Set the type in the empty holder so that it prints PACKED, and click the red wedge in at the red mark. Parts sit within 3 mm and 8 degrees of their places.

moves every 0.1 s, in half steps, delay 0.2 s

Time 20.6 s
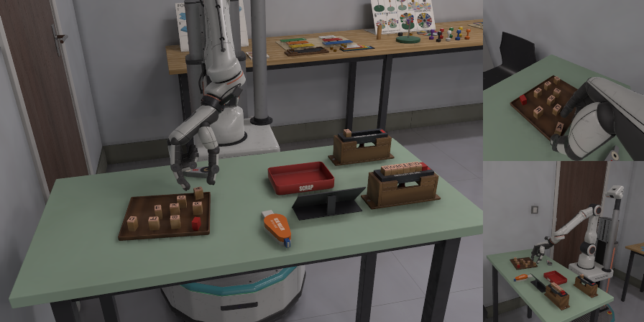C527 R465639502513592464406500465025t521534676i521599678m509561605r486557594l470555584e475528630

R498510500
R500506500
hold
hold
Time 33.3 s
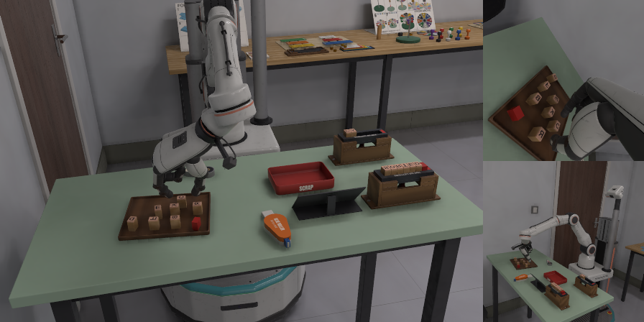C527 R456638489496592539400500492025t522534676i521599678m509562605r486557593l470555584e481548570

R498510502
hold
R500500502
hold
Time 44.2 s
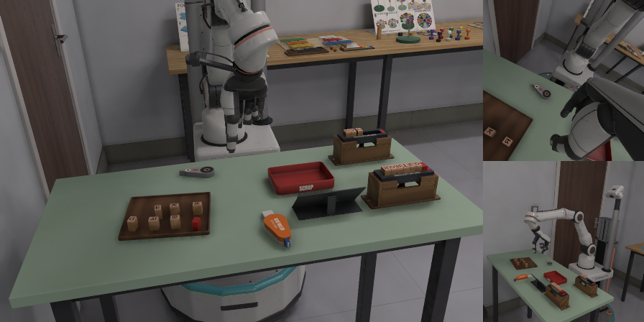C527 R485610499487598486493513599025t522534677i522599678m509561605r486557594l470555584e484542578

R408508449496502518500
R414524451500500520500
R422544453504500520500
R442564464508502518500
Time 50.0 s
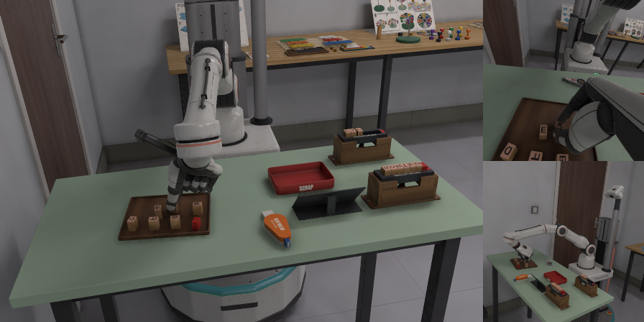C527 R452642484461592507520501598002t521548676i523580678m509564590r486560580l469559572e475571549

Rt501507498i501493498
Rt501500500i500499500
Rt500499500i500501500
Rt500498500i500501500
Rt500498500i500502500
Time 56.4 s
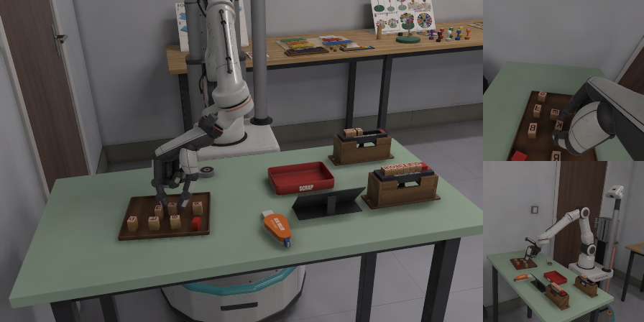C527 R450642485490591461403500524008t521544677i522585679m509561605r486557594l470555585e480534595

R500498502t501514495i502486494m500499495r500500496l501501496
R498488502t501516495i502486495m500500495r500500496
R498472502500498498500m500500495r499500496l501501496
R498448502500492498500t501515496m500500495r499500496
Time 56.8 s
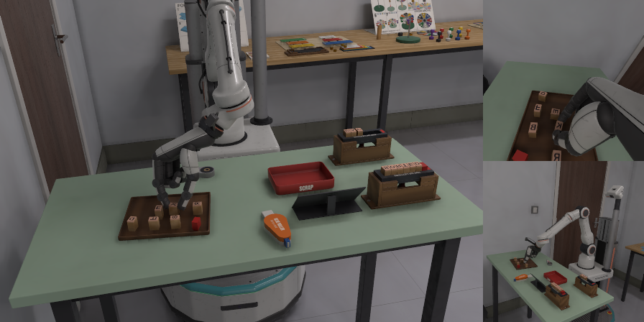C527 R451642484490591461403500524006t521544676i522582678m509562603r486558591l470556582e480534595

R502426504500488500500r500500496l501501497
R510410508498480500500m500500496r500501496l500501497
R520404514496474500500m500500496r500501496l500501497
R536412524496470502500
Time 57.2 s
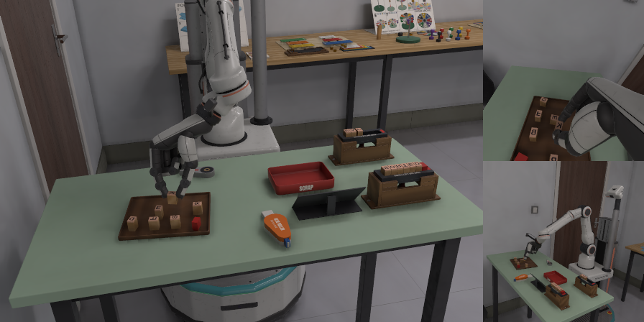C527 R451632485492592460402500519006t521544676i522582678m509562597r486557587l470557578e479532601

R554430532498468502500m500500496r500501496l500501497
R570454538500466502500
R582472543502464500500m500501497l500501498
R592486547504462500500m500502498r499502498l500501499
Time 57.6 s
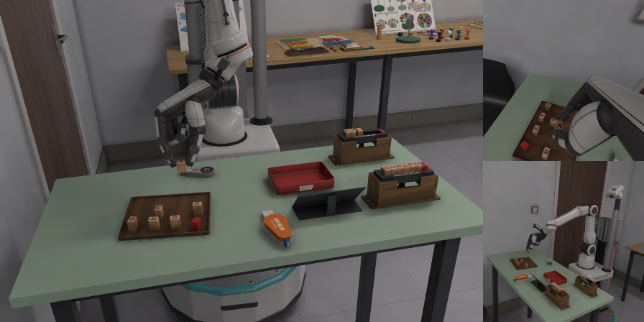C527 R459614489500591458400499497006t521544676i522582678m509562593r486558583l469558575e477529620

R594496549506462500500
R596500549504462500500
R594500547504462498500
R594500547504462498500
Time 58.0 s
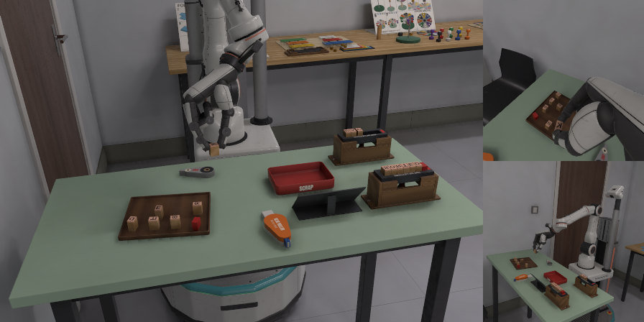C527 R479610499510592461405498470007t521544676i522582678m509564590r486560580l469560573e473529634

R594500549504462498500
R596500549504462498500
R594500547502462498500
R594502547502462498500
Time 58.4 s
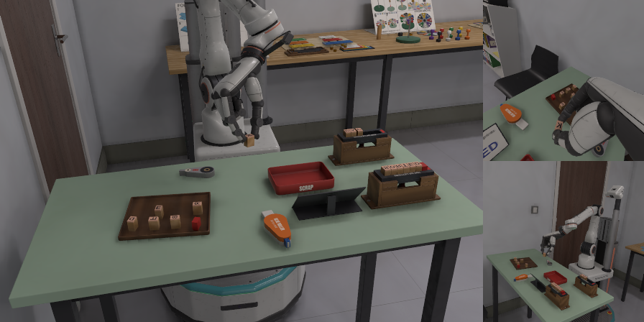C527 R500610510519593467417497445007t521544676i522582678m509564590r486560579l469560572e467531643

R596500547504460496500
R598502547504460498500
R598500547502462498500
R598500547502462498500
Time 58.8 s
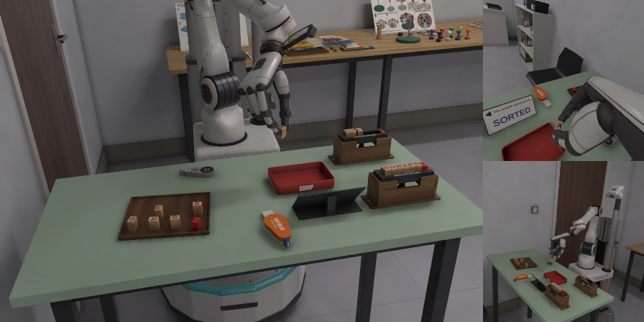C527 R522610521527593475435498424007t521544676i522582678m509564590r486560579l469560572e460532646

R596498547502462498500
R596500547504462498500
R598500547502462498500
R598500547502462498500
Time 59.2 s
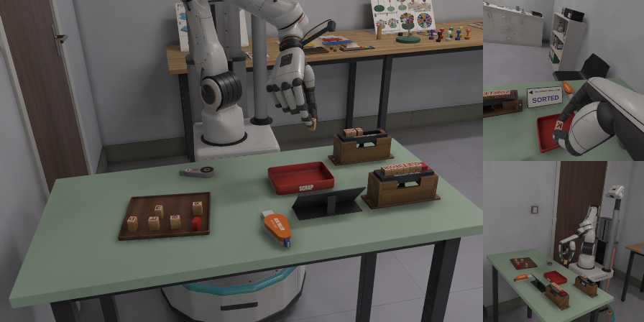C527 R543610532531594483459498409007t521544676i522582678m509564590r486560579l469560572e457532642

R596500545502464498500
R598506545500462498500
R594514545500462498500
R576526535502468498500
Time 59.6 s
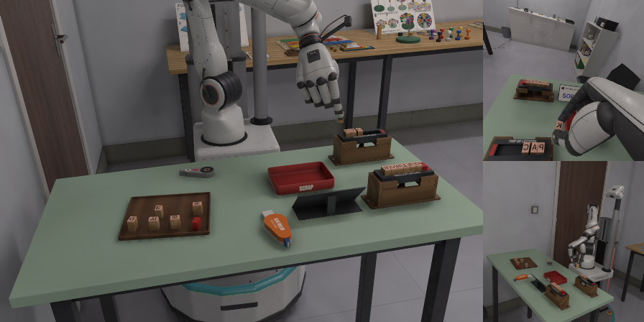C527 R564610543533594493486498401007t521544676i522582678m509564590r486560579l469560572e459531637

R556536524502476498500t502516496i502487496m500500499r500501500
R530536512502486498500
R508526504502494498500
R498514500
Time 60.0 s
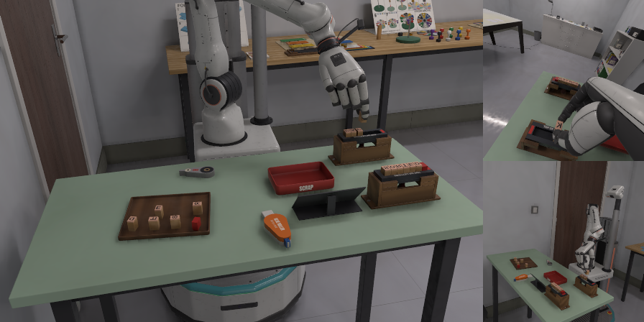C527 R581615551533594501509498400007t521545676i522582678m509564589r486560580l469560572e465529631

hold
hold
hold
hold
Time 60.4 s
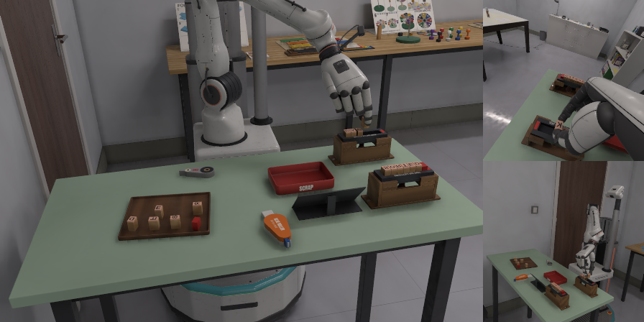C527 R583619552533594503512498401007t522545676i522583678m509564589r486561580l469560573e467529630

hold
R498500496
hold
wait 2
R498500500
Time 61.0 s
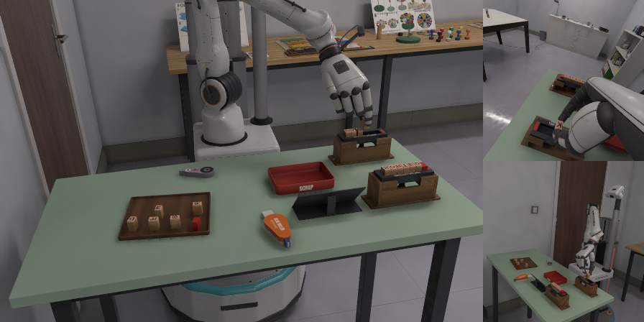C527 R583619551534594503512499401007t522545676i522583678m509564589r486561580l469560573e467529630

R498504500
R496508500502498500500
R496510500
R496510498
R496510498
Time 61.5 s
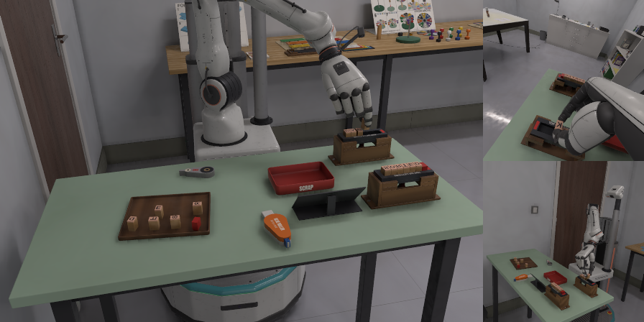C527 R583620551533594503512499401007t522545676i522583678m509564589r486561580l469560573e467529630

R496508500
R496508500
R496510500
R498510500
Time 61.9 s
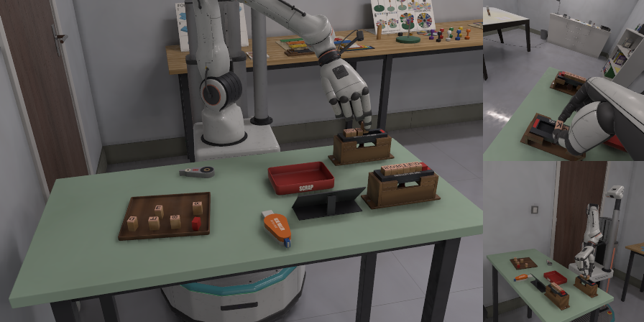C527 R582623551533594504513500401007t522545676i522583678m509564589r486561580l469560573e468529630

R498508500
R496510500
R496510500
R496506500
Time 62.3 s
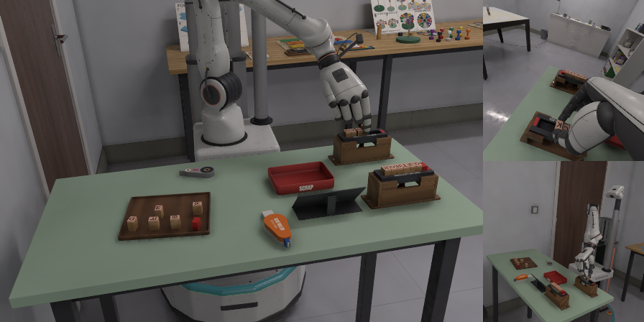C527 R582625551533594504513499401007t522546676i522583678m509564589r486561580l469560573e468529630

R494502500
hold
hold
hold
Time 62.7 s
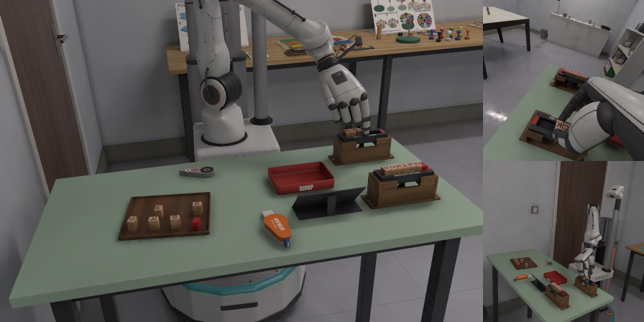C527 R582626551534594504513499401007t522546676i522583678m509564589r486561580l469560573e469529630

R494502500500500496500t500507498i501492498
R494502498502500492500t499500500i500499500
R494502500t500499500i500501500
R496502500500500498500t500499500i500502500
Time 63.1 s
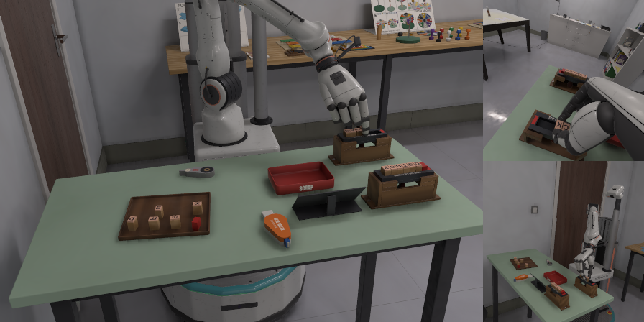C527 R581626551536593504513499401007t522545676i522583678m509564589r486561580l469560573e468529630

Rt500499500i499503500
R498500500t500498500i499504500
R498492500t500492500i499514500m500498506r500499502l501497503
R498480500502500500500t500488500i499519500m500499506r500497509l500498504
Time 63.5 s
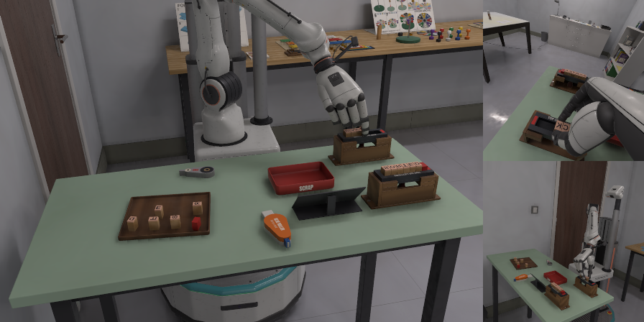C527 R581627551537593504513499401011t522542677i522584678m509564589r486561580l469560573e467529631

R496460498502498498500t499492500i499513500m500498511r500499507l501497508
R488446494504496498500t500498500i500503500m499500507r500499504l501499504
R468440484504496498500t500502500m499500508r500500503
R446446476502496500500m500499505l500500502
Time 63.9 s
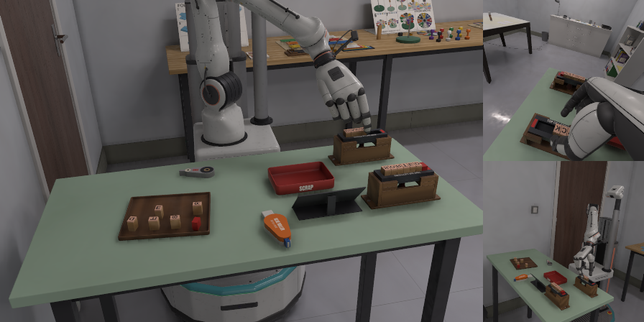C527 R580621550538592505514500401028t521532677i521602678m509562598r486559587l469557579e465529632

R426460468502498502500i500498500m500500503r500500503
R416478463502500504500m500500503r500500503l500500502
R414490461502500506500r500500503l501500502
R412496459502500508500l501500502
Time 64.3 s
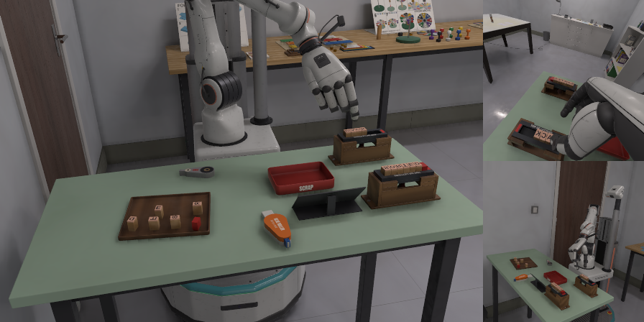C527 R567611545537592508516503401025t522534677i522599678m509561604r486558590l469556581e460531639

R410500459502502508500r500499502l501500502
R414500461l500499502
R414500459500504506500
R412500459500504508500
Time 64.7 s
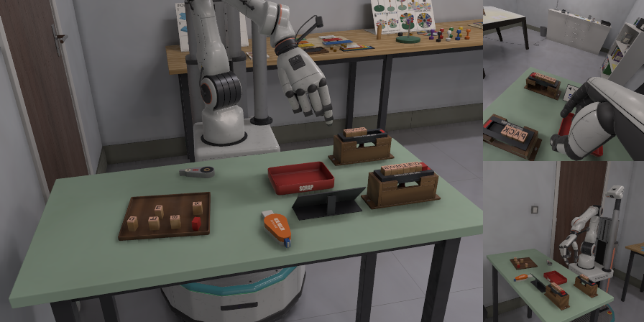C527 R549610536534594510515505401025t522534677i522599678m509561605r486558593l470556584e461532647

R414500461502504508500l501500500
R412500461502506506500
R412500459
R412500459500504504500
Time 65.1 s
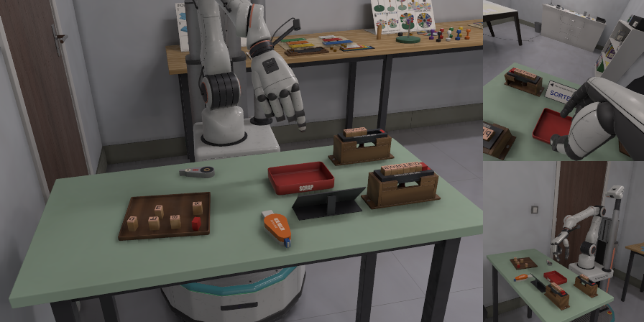C527 R530610528531594510512507401025t522534677i522599678m509561605r486557594l470555585e467532650

R408502459502506506500
R408502459
R408502459502504502500
R404500457
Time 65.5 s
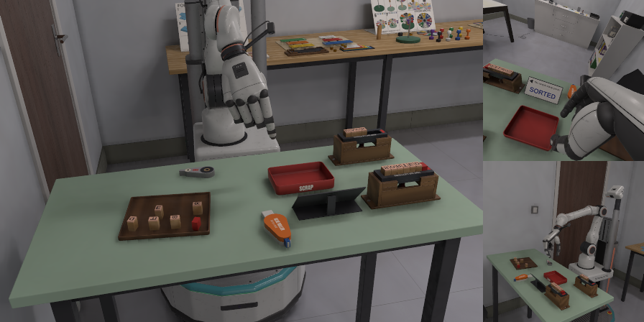C527 R510610519530595510508508401025t522534677i522599678m509561605r486557594l470555584e474531647

R404500457
R402500457500502502500
R402502457500502500500
R402502457498500498500
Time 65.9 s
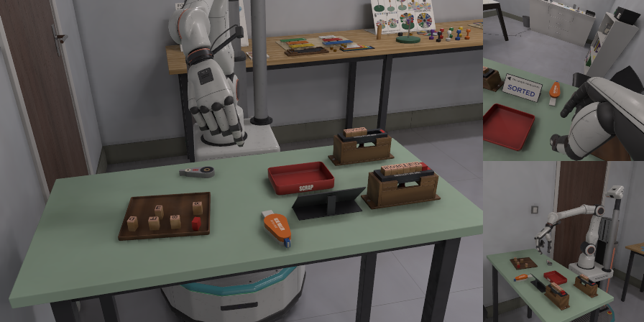C527 R489610509530595511507509401025t522534677i522599678m509561605r486557594l470555584e478529637

R402502457496498498500
R402500457494498498500
R404502459494498496500
R406506461492496496500
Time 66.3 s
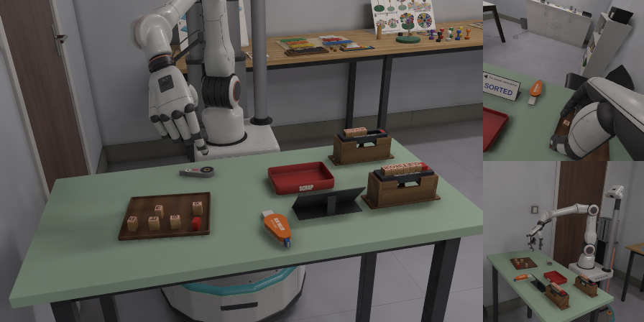C527 R468610500532594509508507401025t522534677i522599678m509561605r486557594l470555584e475528623

R410520463492496496500
R422538467494494496500
R438562474496492494500
R454576480498492494500
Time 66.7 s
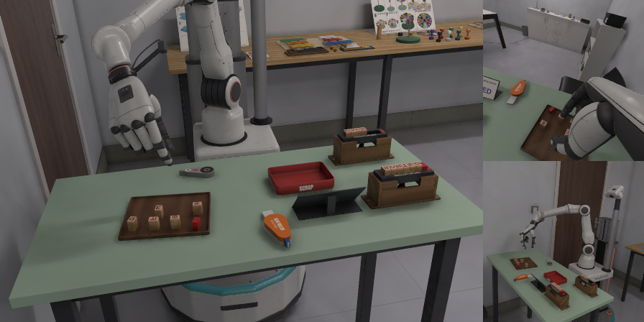C527 R448613491535593506512502401025t522534677i522599678m509561605r486557594l470555584e467530609

R472578490500496496500
R488568496498498498500
R498548500498498498500
R500528502
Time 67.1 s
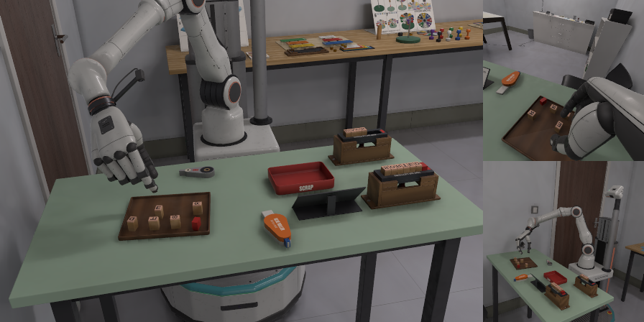C527 R439629487539592508517501401025t522534677i522599678m509561605r486557594l470555584e457536596

R500512502
R502502502
hold
hold
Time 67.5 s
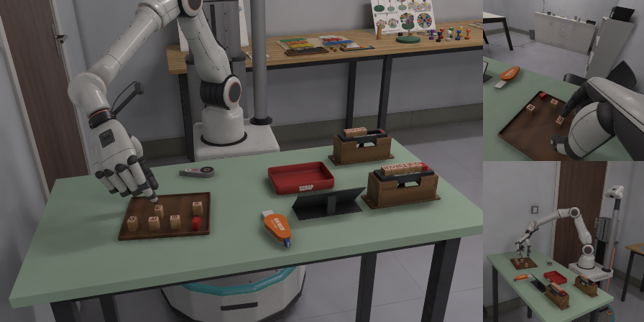C527 R438635487540591507518500402025t522534677i522599678m509561605r486557594l470555584e454537593

hold
hold
R502498502
hold
R502498502
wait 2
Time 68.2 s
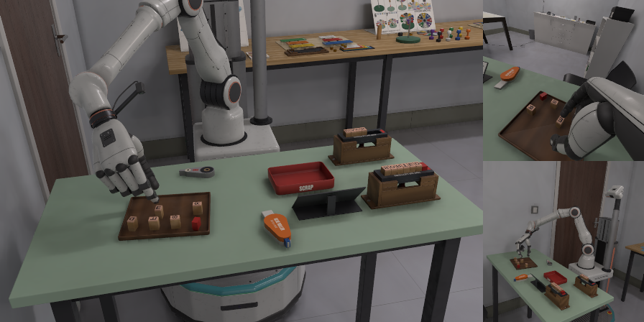C527 R439635487540591507518500402025t522534677i522599678m509561605r486557594l470555584e455537593

R504504496500512500500
R508510488500524502500
R512514486500526502500
R510512488498524502500
R506510492498516500500
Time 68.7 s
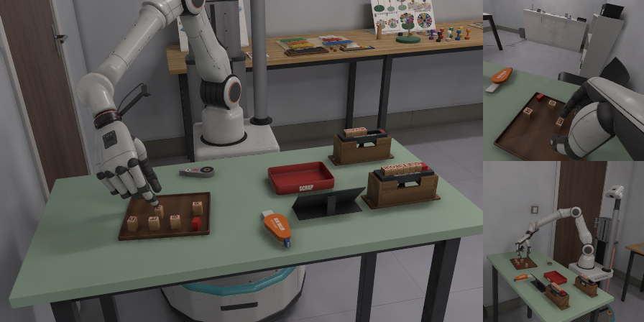C527 R440637485540592503507501400025t522534677i522599678m509561605r486557594l470555584e456536594

R504508496498508500500
R502510500
R500512502
R500512502
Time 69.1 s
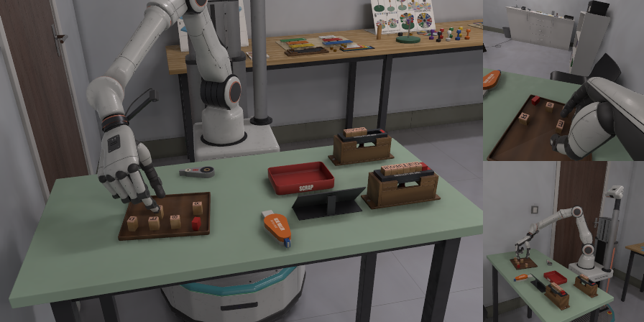C527 R441639482540592498497500400025t522534677i522599678m509561605r486557594l470555584e458535596

R500510502
R500506502
R500502502
hold
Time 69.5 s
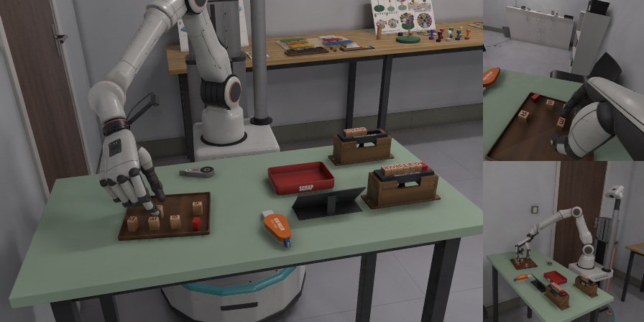C527 R441642483540592498497500400025t522534677i522599678m509561605r486557594l470555584e458536595

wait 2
R500500498t500505500i500495500
R500500496
R500500496t500505500i500495500
R500498496t500504500i500494500
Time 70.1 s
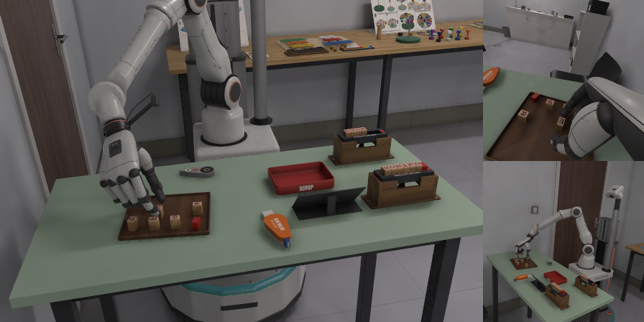C527 R441642482540592498497499400023t522535677i522598678m509561605r486557594l470555584e458536595

R500498496t500504500
R502500498t500504500i500494500
R502500498t499504500i500494500
R500500496t499504500i500494500
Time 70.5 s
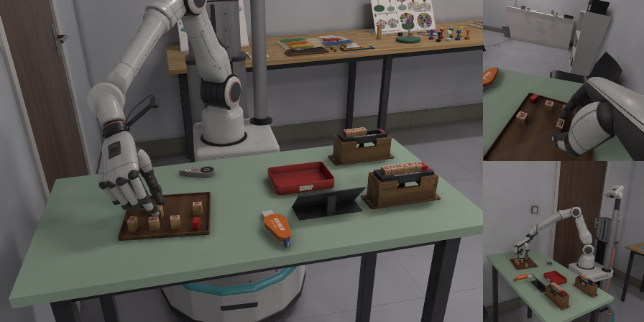C527 R441642481540592498497500400014t522541677i522591678m509561606r486557594l470555584e457536594

R500498496t499504500i500494500
R500498496t500501500i500498499
Rt501506498i501493497m500500498r500500499l500500499
Rt502512497i502488496m500499495r500500496l500500496
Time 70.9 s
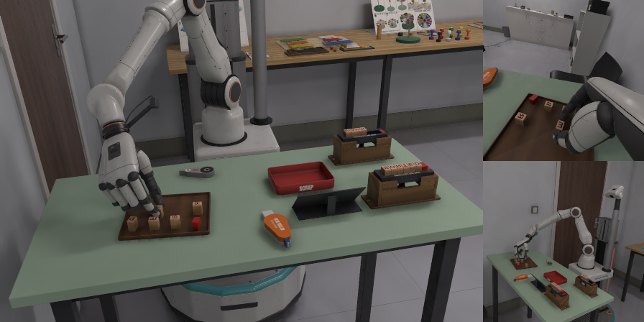C527 R441643480540592498497500400007t521545677i522586679m509561606r486557594l470555584e457537593

R500488502t502516495i503485495l501500496
R500474502i502486496m500500495r500500496l501501496
R502450502502502502500i502486496m500500495r500500496l501501496
R506428502i502485495r500500496
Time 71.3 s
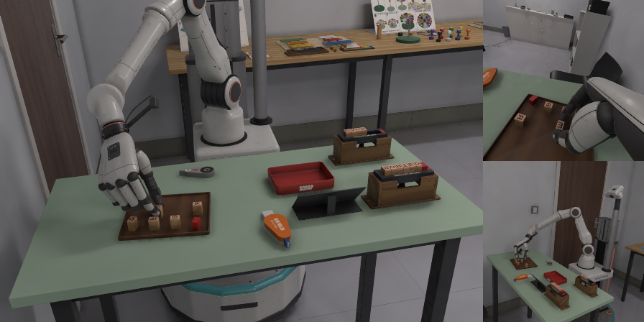C527 R441642480540592498497500400005t521545677i523584678m509561602r486557590l470555581e457537593

R514410506500504506500m500500496r500501496l500501497
R524402512500506508500m500500496r500501496l500501497
R544408522500504508500
R560424528502502506500m500500496r499501496l500501497
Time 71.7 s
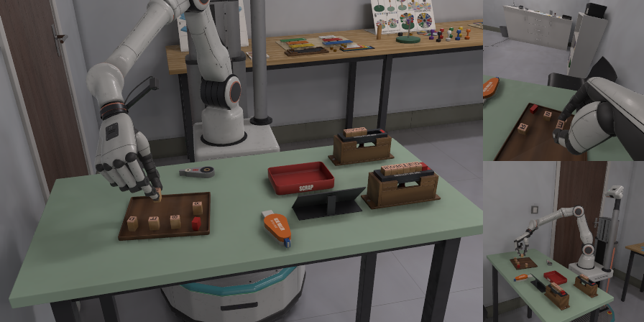C527 R442628480538593498494500400005t522546676i523584678m509561597r486557586l470557577e462533599

R578448537504500504500
R588470543506500504500m500501497r499501497l500501498
R596486545506498502500m500501497r500502498l500501499
R596494547506496502500
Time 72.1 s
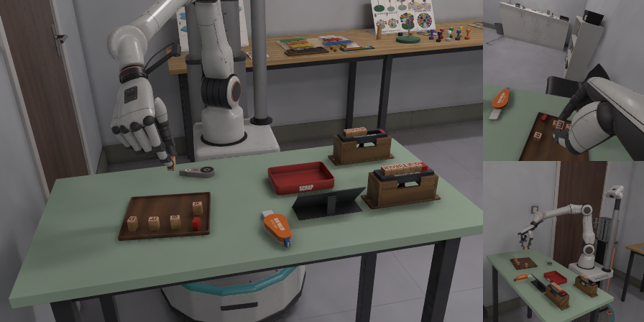C527 R454612486533594497492500400005t522546676i523584678m509562592r486558581l469558573e471529613

R596500547506496502500m500502498r500502499
R596500547504496502500
R596500547504494500500
R596498547504492500500
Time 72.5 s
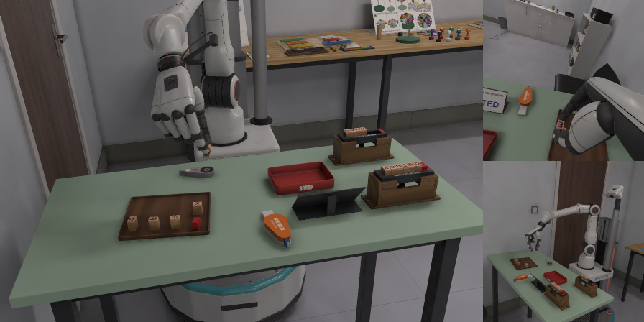C527 R475610496530595501493504400006t522546676i523584678m509563589r486560580l469559572e477528627

R594498547502492500500
R596500547500492498500
R596500547500492498500
R594500547502492498500
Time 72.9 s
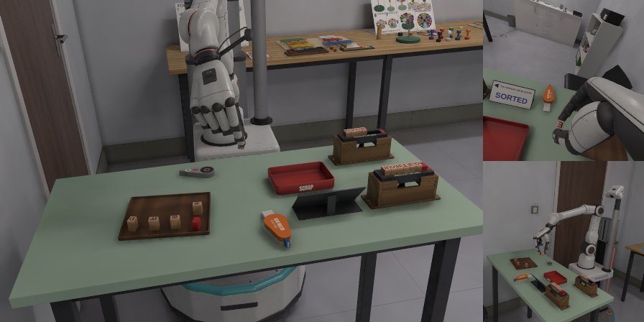C527 R496610506528596504497505400006t522546676i523584678m509564588r486561579l469559572e476529639

R594498547502490496500
R592500545500490496500
R590500545500490496500
R590500545500490496500
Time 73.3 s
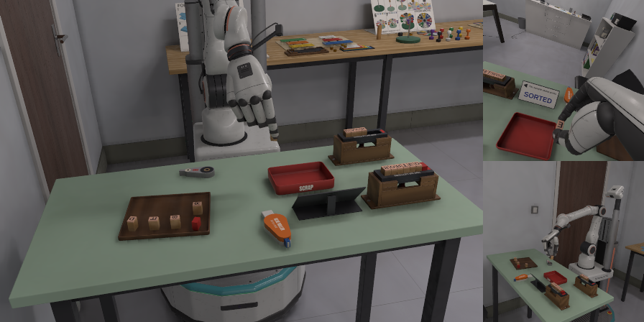C527 R517610516529596505503505400006t522546676i523584678m509564588r486561579l469559572e472531646

R588500543502490496500
R588498543502492494500
R588498543502492494500
R590500543500492496500
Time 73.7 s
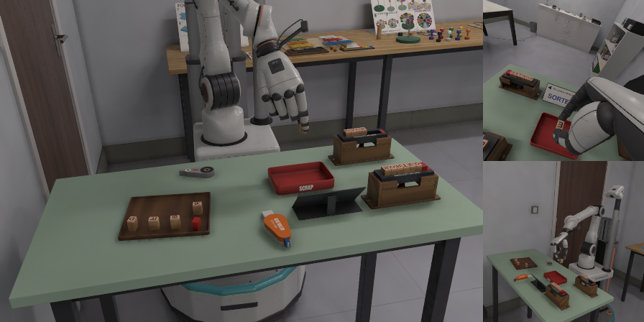C527 R537610526529595507510504401006t522546676i523584678m509564588r486561579l469559572e466531646

R590500543500492496500
R588500543
R586500543500496494500
R588502545498496494500
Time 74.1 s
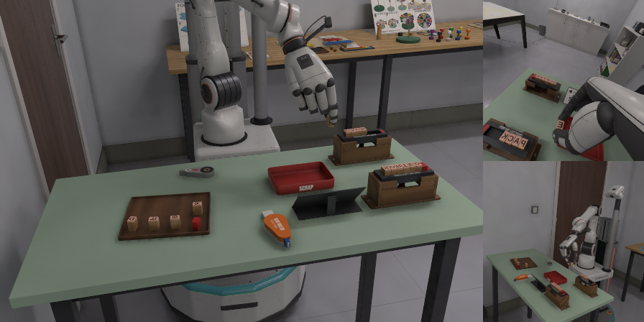C527 R557610536531595508515504401006t522546676i523584678m509564588r486561579l469559572e463531641

R588508545
R584514543498498496500
R568526534496498496500
R546538524496500498500
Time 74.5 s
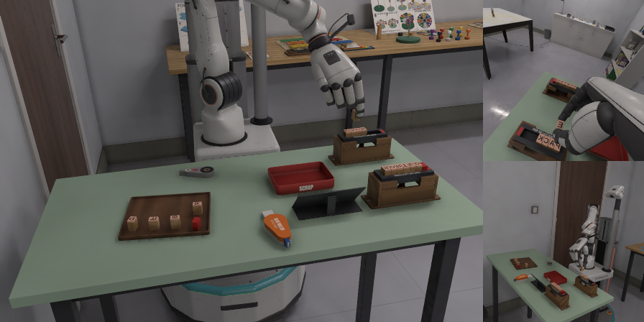C527 R576611545532594508517502402006t522546676i523584678m509564588r486561579l469559572e465530634

R522536512
R506526504500502500500
R498510500
R498502500500500498500
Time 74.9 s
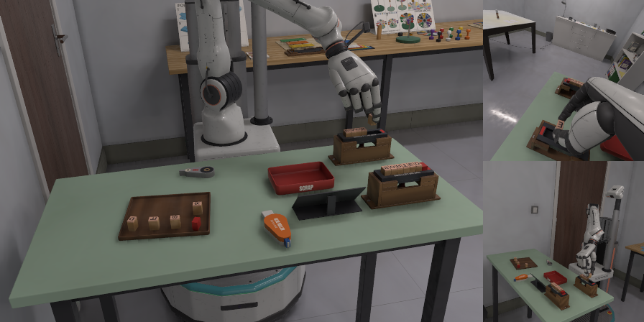C527 R588618551533594505518499402006t522546676i523584678m509564588r486561579l469559572e470529628

hold
hold
hold
hold
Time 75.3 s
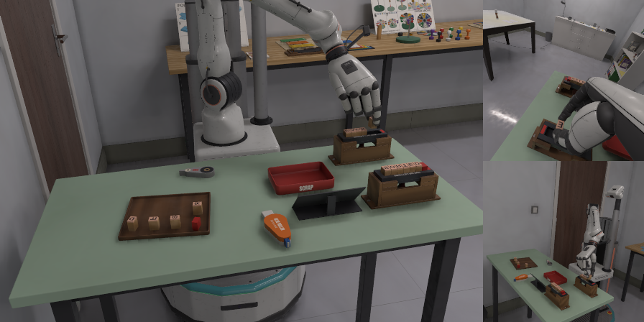C527 R588619551533594505517499401006t522546676i523584678m509564588r486561579l469559572e471529628

R496498500
R494500498
hold
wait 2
R496500502
